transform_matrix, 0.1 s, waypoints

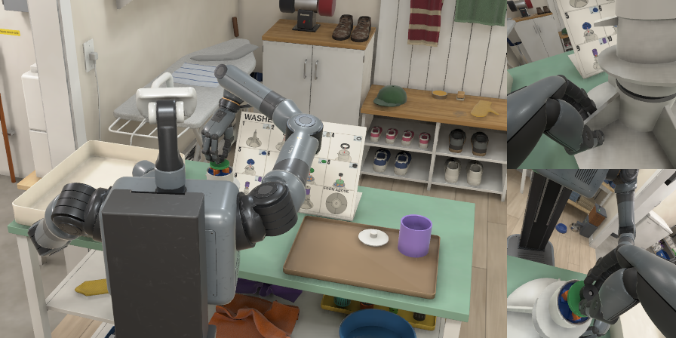R 568 -40 258, 0 -1 -100, -79 61 -1, 22, tips 17 27 123, 25 65 125, 6 66 125, -13 40 66. L 597 39 43, -16 -44 -88, -94 34 0, 21, tips 17 -27 123, 25 -65 124, 6 -65 124, -14 -63 121. Base. Camera -1220 -272 1161, 88 7 -46, 8 -100 1
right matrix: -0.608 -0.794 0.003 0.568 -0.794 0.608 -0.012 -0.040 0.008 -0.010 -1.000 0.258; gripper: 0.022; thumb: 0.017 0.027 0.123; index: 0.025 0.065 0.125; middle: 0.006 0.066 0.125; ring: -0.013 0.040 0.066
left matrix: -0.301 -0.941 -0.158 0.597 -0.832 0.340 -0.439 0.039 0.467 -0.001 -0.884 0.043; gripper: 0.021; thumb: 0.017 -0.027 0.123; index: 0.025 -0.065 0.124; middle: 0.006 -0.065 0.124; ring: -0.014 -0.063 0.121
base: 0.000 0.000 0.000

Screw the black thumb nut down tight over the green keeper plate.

right matrix: -0.973 -0.232 0.003 0.568 -0.232 0.973 -0.009 -0.040 -0.001 -0.010 -1.000 0.259; gripper: 0.006; thumb: 0.020 0.057 0.112; index: 0.024 0.048 0.119; middle: 0.006 0.050 0.118; ring: -0.013 0.040 0.062
left matrix: -0.300 -0.941 -0.158 0.598 -0.832 0.339 -0.439 0.039 0.466 0.000 -0.885 0.043; gripper: 0.011; thumb: 0.017 -0.032 0.123; index: 0.025 -0.059 0.124; middle: 0.006 -0.059 0.124; ring: -0.014 -0.056 0.121
